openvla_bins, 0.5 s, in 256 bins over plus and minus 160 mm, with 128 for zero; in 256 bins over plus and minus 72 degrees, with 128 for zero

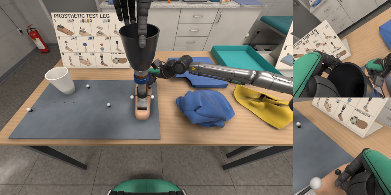R -16 -47 570, -42 73 54, -49 -69 54, 0, tips 9 52 120, 18 46 124, 6 44 70, -10 40 62, -21 40 56. L -17 -161 287, 0 64 77, 16 76 -63, 96, tips 13 13 122, 21 -104 125, 4 -100 125, -12 -100 121, -27 -98 105. Base. Head 0 42. Camera 1268, 0 -64 -77

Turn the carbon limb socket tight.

128 129 128 128 128 128 0 127 115 133 125 142 133 128 127 132 128 128 132 128 127 130 129 129 128 127 148 152 212 128 120 130 128 132 129 128 129 128 128 131 128 128 131 129 128 128 128 128 128
